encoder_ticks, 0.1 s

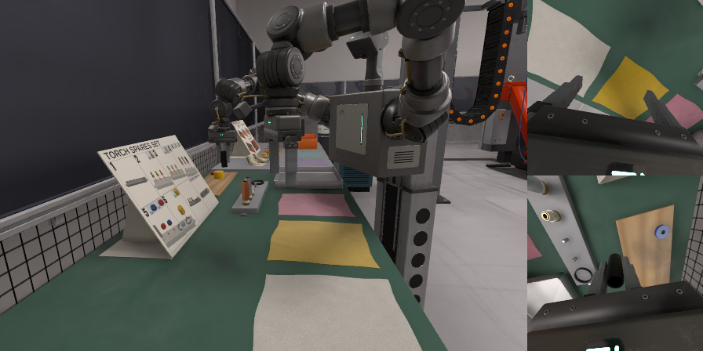R joints 119 25 -120 90 -73 26 -99, 572 -246 147, 0 0 -100, 95 -32 0, 25. L joints -40 139 44 101 -74 33 140, 504 384 216, 0 0 -100, 0 -100 0, 110. Torso joints 676. Base. Camera 667 945 349, -21 -95 -23, -97 22 -3
3407,2336,679,3076,1217,2345,917,25,1587,3634,2553,3199,1202,2423,3644,110,676,0,0,2048

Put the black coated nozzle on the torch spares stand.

3424,2303,692,3157,1253,2345,1036,0,1588,3633,2553,3200,1202,2423,3644,110,676,0,0,2048
